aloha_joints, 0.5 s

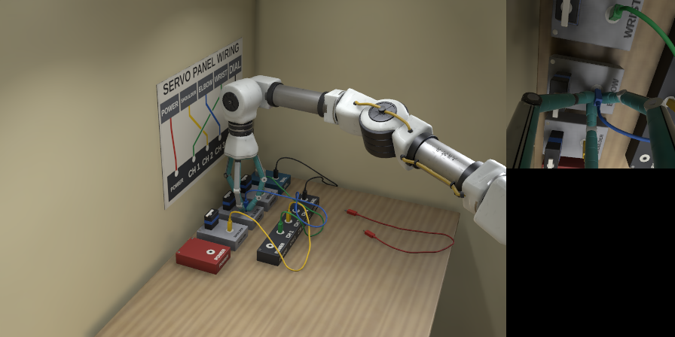R joints -62 132 55 27 -63 89 7, 702 -577 806, -3 2 -100, -86 51 4, 4, tips 0 1 196, 4 16 199, -7 6 200. Torso joints 169. Base. Camera 394 702 1587, 19 -87 -46, -98 -22 1
[-1.075, 2.306, 0.954, 0.477, -1.106, 1.559, 0.118, 0.02, 0.000, 0.001, 0.196, 0.004, 0.016, 0.199, -0.007, 0.006, 0.200, 0.169, 0.000, 0.000, 0.000]

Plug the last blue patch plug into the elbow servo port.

[-1.084, 2.305, 0.955, 0.465, -1.104, 1.550, 0.090, 0.03, 0.000, 0.015, 0.190, -0.005, -0.008, 0.193, -0.003, 0.000, 0.199, 0.168, 0.000, 0.000, 0.000]
